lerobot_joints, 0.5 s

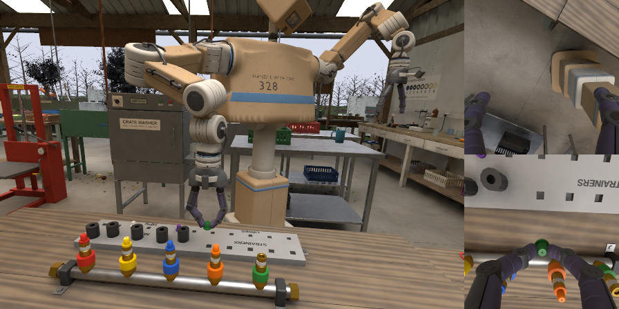R joints 71 56 -94 95 -70 -12 68, 346 -390 974, 0 0 -100, 51 86 0, 8, tips 0 -12 146, 0 13 147. L joints -16 144 19 126 -51 36 -114, 304 359 1261, 0 0 -100, 0 -100 0, 126, tips 0 75 146, 0 -74 147. Torso joints 702. Base. Camera 848 -580 1275, -87 44 -23, 44 90 4
{"right_j1.pos": 70.6, "right_j2.pos": 55.6, "right_j3.pos": -94.3, "right_j4.pos": 94.7, "right_j5.pos": -70.5, "right_j6.pos": -12.5, "right_j7.pos": 67.9, "right_grip.pos": 7, "right_thumb_x.pos": 0.0, "right_thumb_y.pos": -12.3, "right_thumb_z.pos": 146.3, "right_index_x.pos": 0.0, "right_index_y.pos": 12.7, "right_index_z.pos": 147.0, "left_j1.pos": -15.8, "left_j2.pos": 143.7, "left_j3.pos": 19.2, "left_j4.pos": 125.8, "left_j5.pos": -50.8, "left_j6.pos": 35.8, "left_j7.pos": -113.7, "left_grip.pos": 100, "left_thumb_x.pos": 0.0, "left_thumb_y.pos": 74.6, "left_thumb_z.pos": 146.0, "left_index_x.pos": 0.0, "left_index_y.pos": -74.1, "left_index_z.pos": 146.5, "t1.pos": 701.6, "forward.pos": 0.0, "left.pos": 0.0, "turn_left.pos": 0.0}

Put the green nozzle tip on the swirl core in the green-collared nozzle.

{"right_j1.pos": 77.7, "right_j2.pos": 30.6, "right_j3.pos": -98.2, "right_j4.pos": 59.9, "right_j5.pos": -72.2, "right_j6.pos": -2.2, "right_j7.pos": 60.2, "right_grip.pos": 0, "right_thumb_x.pos": 0.0, "right_thumb_y.pos": -6.2, "right_thumb_z.pos": 144.1, "right_index_x.pos": 0.0, "right_index_y.pos": 3.7, "right_index_z.pos": 143.8, "left_j1.pos": -15.7, "left_j2.pos": 143.5, "left_j3.pos": 19.1, "left_j4.pos": 126.0, "left_j5.pos": -50.8, "left_j6.pos": 35.8, "left_j7.pos": -113.6, "left_grip.pos": 100, "left_thumb_x.pos": 0.0, "left_thumb_y.pos": 74.6, "left_thumb_z.pos": 146.0, "left_index_x.pos": 0.0, "left_index_y.pos": -74.1, "left_index_z.pos": 146.5, "t1.pos": 701.8, "forward.pos": 0.1, "left.pos": 0.2, "turn_left.pos": 0.0}
